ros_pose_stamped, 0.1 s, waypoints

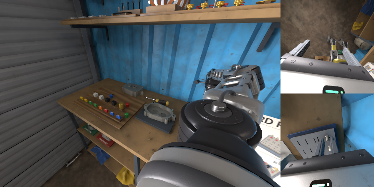R 16 -783 76, 0 0 -100, -2 -100 0, 19. L 340 300 354, 0 0 -100, 0 -100 0, 110. Base. Head -58 32. Camera 87 -76 507, 45 -72 -53, -85 -53 0
right_pose: {position: {x: 0.0165, y: -0.7827, z: 0.0763}, orientation: {x: -1.000, y: 0.011, z: 0.001, w: 0.001}}
right_gripper: {position: 0.0186}
left_pose: {position: {x: 0.3396, y: 0.3003, z: 0.3542}, orientation: {x: -1.000, y: 0.000, z: 0.000, w: 0.000}}
left_gripper: {position: 0.1100}
base: {forward: 0.0000, left: 0.0000, turn_left: 0.000}
head: {pan: -1.013, tilt: 0.559}

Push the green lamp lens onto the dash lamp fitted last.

right_pose: {position: {x: 0.0256, y: -0.7739, z: 0.0883}, orientation: {x: -1.000, y: 0.011, z: 0.001, w: 0.001}}
left_pose: {position: {x: 0.3396, y: 0.3005, z: 0.3542}, orientation: {x: -1.000, y: 0.000, z: 0.000, w: 0.000}}
base: {forward: 0.0006, left: 0.0000, turn_left: 0.000}
head: {pan: -1.011, tilt: 0.559}
